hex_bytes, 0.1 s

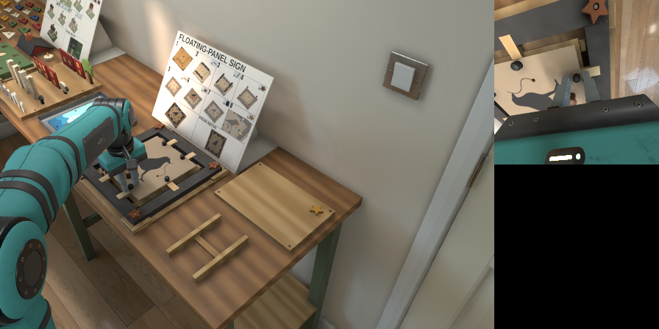R -312 791 807, 0 100 0, -71 0 -70, 23. Base. Camera 1642, 0 67 75, 100 0 0

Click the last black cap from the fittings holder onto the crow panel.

800800800800800800C37800800800
